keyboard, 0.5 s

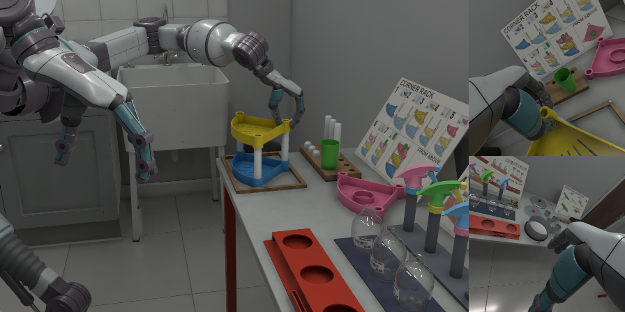R -195 266 694, 0 100 0, 94 0 -34, 119, tips 21 -14 152, 30 130 154, 6 130 155. L 152 460 1521, -4 100 3, -96 -4 -26, 18, tips 22 -41 152, 33 -79 154, 10 -81 154. Base. Camera 624, 0 35 94, 100 1 0

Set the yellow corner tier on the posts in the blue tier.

L> z6 thumb -5 31 11 index 2 -14 3 middle 1 -18 6
